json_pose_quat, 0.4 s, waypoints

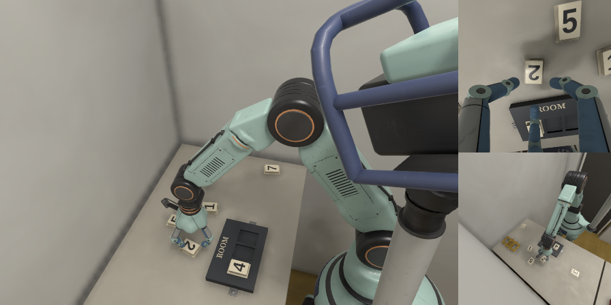R 438 148 71, 4 1 -100, -42 -91 -3, 57, tips 0 -37 147, 32 19 147, -32 18 146. Base. Camera 26 543 920, 42 -61 -67, -83 -56 -2
{"arm": {"position": [0.438, 0.148, 0.071], "rotation": [0.011, -0.977, 0.213, -0.017], "gripper": 0.057, "thumb": [0.000, -0.037, 0.147], "index": [0.032, 0.019, 0.147], "middle": [-0.032, 0.018, 0.146]}, "base": [0.000, 0.000, 0.000]}

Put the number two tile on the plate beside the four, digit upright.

{"arm": {"position": [0.452, 0.151, 0.042], "rotation": [-0.001, -0.974, 0.226, 0.001], "thumb": [0.000, -0.036, 0.147], "middle": [-0.032, 0.019, 0.146]}}
